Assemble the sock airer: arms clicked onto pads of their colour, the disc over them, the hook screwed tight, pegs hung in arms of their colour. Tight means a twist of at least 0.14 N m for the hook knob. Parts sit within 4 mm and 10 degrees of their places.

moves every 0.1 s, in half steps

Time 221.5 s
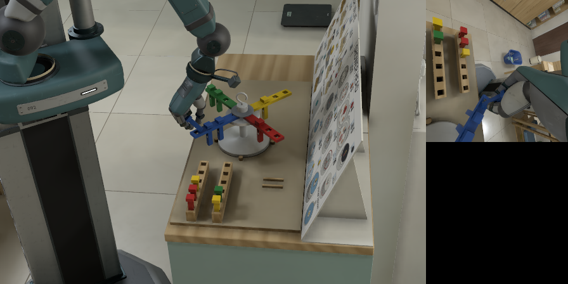C536 R475733590512594532414526457003t514532624i516555625m507547563e444601589

hold
R512520507
R512508507
R511494509
R509480508
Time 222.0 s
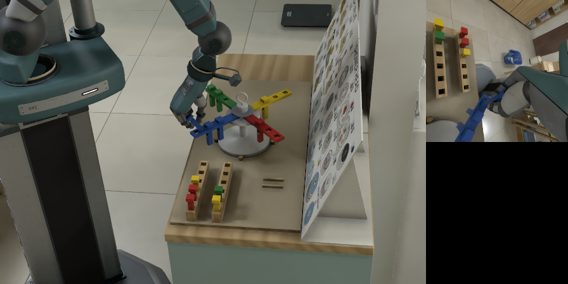C536 R476732591512594532414526457002t514534624i516556625m507546563e443601589

R503468502
R498466499
R499474497
R510486487500504500500
R518492474500508500500
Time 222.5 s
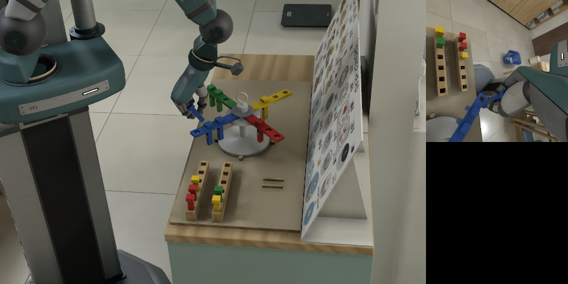C536 R478725590513594532413526457002t515534624i516556625m507546563e440598589

R521496466500510500500
R522496469500510500500
R513498482
hold
R500500500
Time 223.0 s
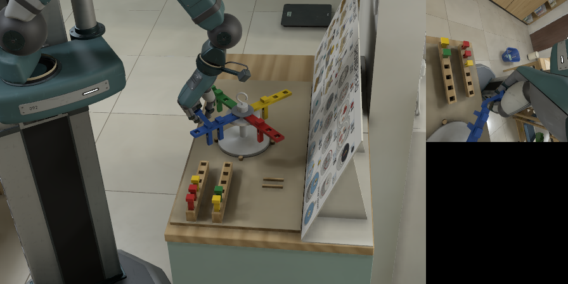C536 R482725584515594531411526463002t515534624i516556625m507546563e441599585

Rt501510498i502491497
hold
hold
B500500497
B500500488
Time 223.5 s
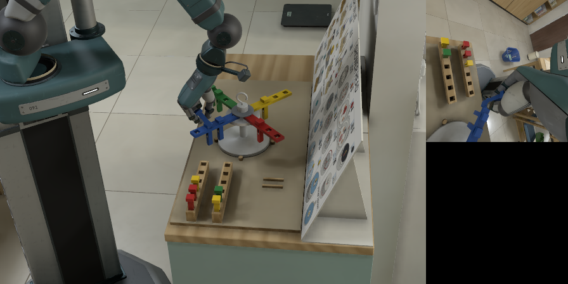C536 R482725584515594531411526463002t514534624i517556625m507546563e441599585

B500500475
B500500461
R499500497 B500500449
R499500497500502500500 B500500439
B500500432
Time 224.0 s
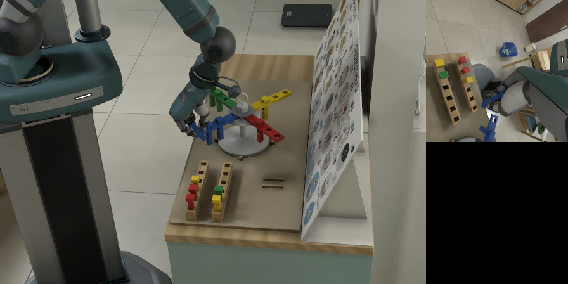C536 R478725568519594528406526478002t514534624i517556625m507546563e438599576

R498500499 B500500426
R498500499 B500500423
B500500424
B500500427
B500500431
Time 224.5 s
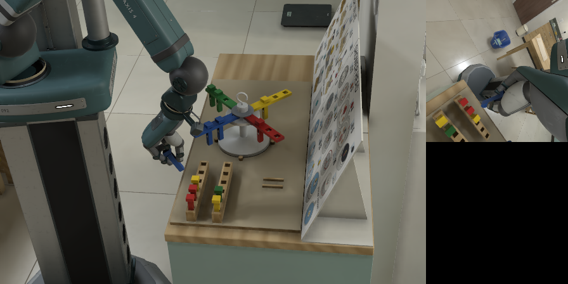C536 R465725542526594522404526504002t514534624i517556625m507546563e428599560

B500500438
B500500448
B500500459
B500500472
B500500485
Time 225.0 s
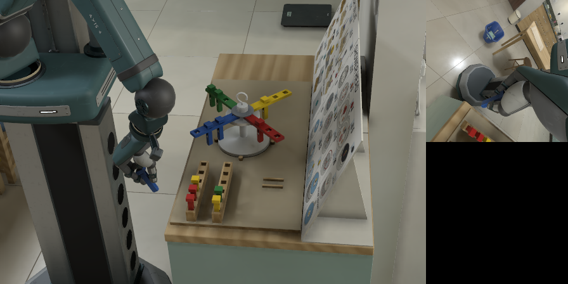C536 R452725528530594517406526522002t514534624i517556625m507546563e420599552

R502500504500498500500 B506500496
B519500500
R501500498 B534500501
B544500500
B545500500
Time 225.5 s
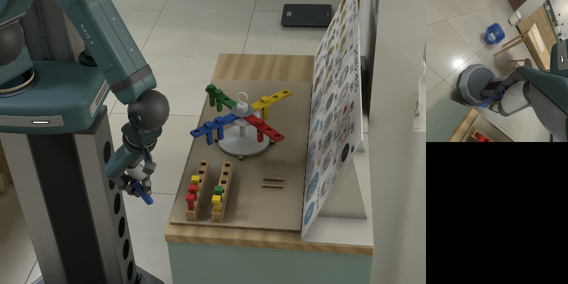C536 R450725515530594517406526522002t514534624i517556625m507546563e418599540

B537500500
B521500500
B507500504
B500500513
B499500525
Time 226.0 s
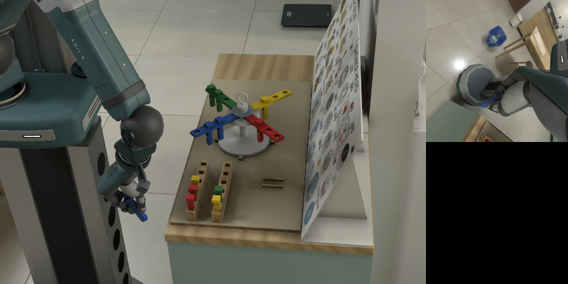C536 R450724506530594517406526520002t514534624i517556625m507546563e417599530

B499500538
B500500549
R501500503 B500500559
R501500503 B500500567
B500500573
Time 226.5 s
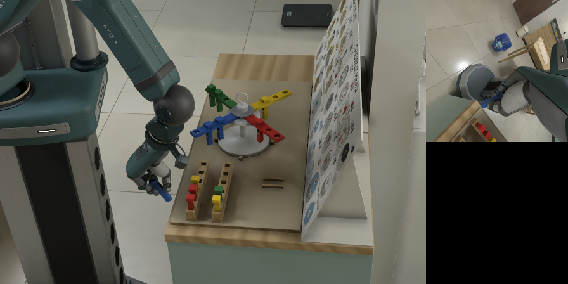C536 R462725522526594523403526502002t514534624i517556625m507546563e426599539

B500500576
B500500578
B500500578
B500500576
R500500500 B500500571
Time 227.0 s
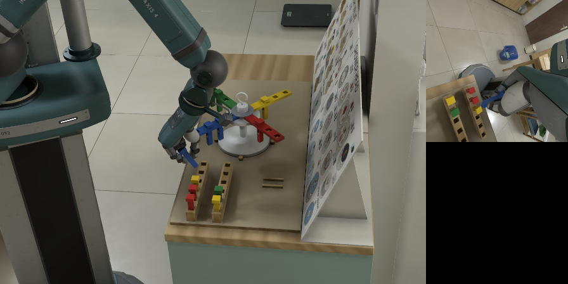C536 R475725549518594529407526475002t514534624i517556625m507546563e435599555

B500500564
B500500555
B500500546
B500500535
B500500523
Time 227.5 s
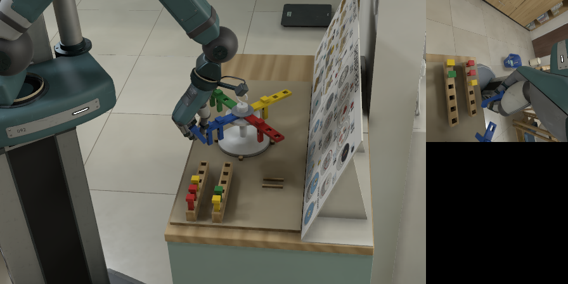C536 R479725569512594532413526457002t514534624i517556625m507546563e439599567

R499498497
R499498495
hold
hold
hold
